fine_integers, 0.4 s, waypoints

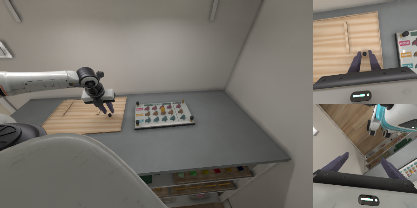R 293 -231 383, 0 0 -100, 0 100 0, 128. L 305 581 48, 22 26 -94, 77 -64 0, 29. Base. Head 43 39. Camera 133 58 487, 57 53 -63, 68 -73 0
29254,-23145,38319,22,31412,11,12800,30496,58052,4756,-26778,-12496,-4675,2900,0,0,0,7502,6812

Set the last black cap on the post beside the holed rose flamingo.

29248,-23143,38306,21,31407,7,12800,30222,58207,2331,-26742,-12491,-4754,2900,-13,1,0,7499,6811
